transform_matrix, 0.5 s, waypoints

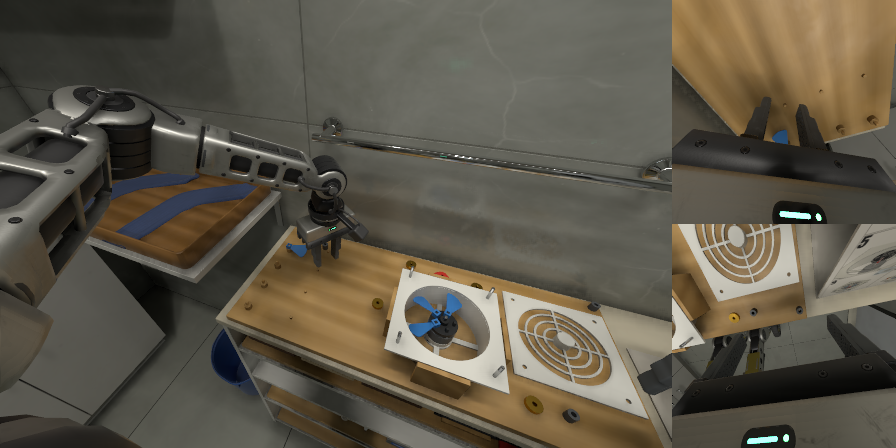R 369 -354 970, 0 0 -100, 0 -100 0, 110. L 493 191 892, 3 3 -100, -80 60 0, 35. Base. Camera 120 30 1321, 73 27 -63, 35 -94 0
right matrix: 1.000 0.000 0.002 0.369 0.000 -1.000 0.001 -0.354 0.002 -0.001 -1.000 0.970; gripper: 0.110
left matrix: -0.603 -0.798 0.026 0.493 -0.797 0.603 0.035 0.191 -0.043 0.000 -0.999 0.892; gripper: 0.035
base: 0.000 0.000 0.000

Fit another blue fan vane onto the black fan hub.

right matrix: 1.000 -0.001 0.001 0.369 -0.001 -1.000 0.000 -0.354 0.001 0.000 -1.000 0.970
left matrix: 0.062 -0.998 -0.002 0.538 -0.996 -0.063 0.067 0.297 -0.067 -0.002 -0.998 0.880
